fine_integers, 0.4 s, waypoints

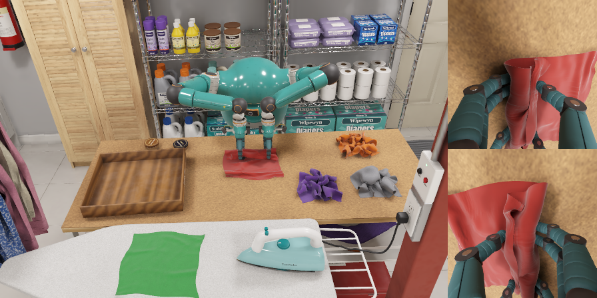R 500 -73 26, 13 -1 -99, -99 1 -13, 43, tips 0 -34 146, 12 29 147, -12 23 147. L 500 56 26, 14 0 -99, 99 0 14, 37, tips 0 31 147, 12 -23 148, -12 -23 147. Base. Camera 1967 -32 1102, -81 -6 -58, -4 100 -5
49981,-7273,2586,-21483,21629,-1513,4280,0,-3377,14592,1152,2878,14697,-1152,2347,14718,50042,5591,2635,21523,21517,1492,3652,0,3055,14653,1151,-2340,14757,-1151,-2275,14740,0,0,0

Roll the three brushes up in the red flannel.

50007,-7291,2554,-21493,21619,-1514,2785,0,-3338,14571,1151,2734,14675,-1151,1647,14713,50072,5611,2575,21525,21520,1493,2161,0,2703,14519,1152,-1817,14626,-1151,-1718,14643,4,-12,1
